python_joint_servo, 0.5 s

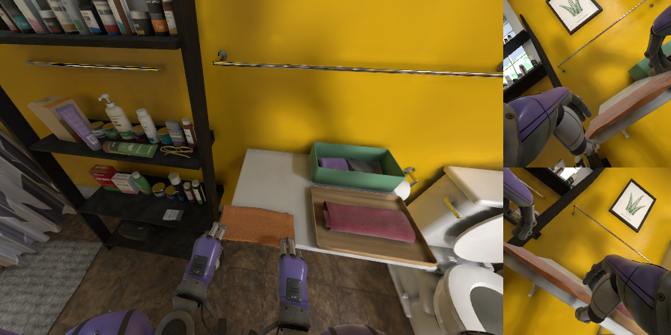R joints 55 34 -106 117 -65 -99 103, 356 -52 22, 73 1 -68, 68 0 73, 44, tips 15 17 124, 24 77 126, 6 76 125, -10 40 66. L joints 18 47 -61 124 -76 -67 101, 364 137 27, 71 -1 -70, -70 0 -71, 44, tips 15 -17 125, 24 -77 125, 7 -76 125, -10 -40 66. Torso joints 410. Base. Head 9 45. Camera 174 13 533, 70 11 -70, 16 -99 0
right.servo_j([0.952, 0.585, -1.856, 2.043, -1.132, -1.730, 1.791])
right.gripper.move(0.044)
right.move_thumb(0.015, 0.017, 0.124)
right.move_index(0.024, 0.077, 0.126)
right.move_middle(0.006, 0.076, 0.125)
right.move_ring(-0.010, 0.040, 0.066)
left.servo_j([0.312, 0.827, -1.070, 2.159, -1.322, -1.163, 1.769])
left.gripper.move(0.044)
left.move_thumb(0.015, -0.017, 0.125)
left.move_index(0.024, -0.077, 0.125)
left.move_middle(0.007, -0.076, 0.125)
left.move_ring(-0.010, -0.040, 0.066)
torso.move(0.410)
base.move(0.000, 0.000, 0.000)
head.move(0.161, 0.779)

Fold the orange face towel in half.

right.servo_j([0.859, 0.583, -1.818, 2.050, -1.199, -1.718, 1.755])
right.gripper.move(0.045)
left.servo_j([0.381, 1.117, -1.017, 2.340, -0.976, -0.958, 1.706])
left.move_thumb(0.015, -0.017, 0.124)
left.move_index(0.023, -0.077, 0.125)
left.move_middle(0.007, -0.077, 0.125)
head.move(0.163, 0.779)
